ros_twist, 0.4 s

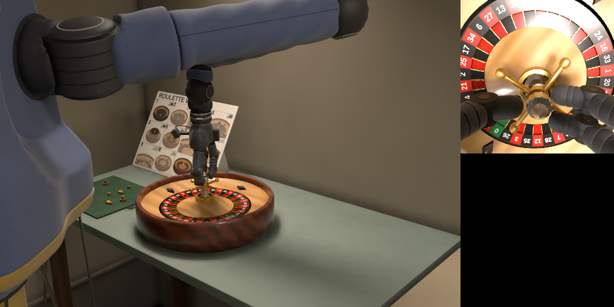R 592 -304 130, 4 0 -100, 100 1 4, 25, tips 0 -25 159, 15 23 160, -15 23 160. Base. Camera -903 -731 716, 93 22 -31, 22 -98 -3

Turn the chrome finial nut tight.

twist: {linear: {x: 0.000, y: -0.003, z: 0.000}, angular: {x: 0.00, y: 0.00, z: 1.31}}
gripper: {position: 0.025}
thumb: {thumb_x: 0.000, thumb_y: 0.003, thumb_z: 0.000}
index: {index_x: 0.000, index_y: 0.000, index_z: 0.000}
middle: {middle_x: 0.000, middle_y: 0.000, middle_z: 0.000}
cmd_vel: {linear: {x: 0.000, y: 0.000}, angular: {z: 0.000}}
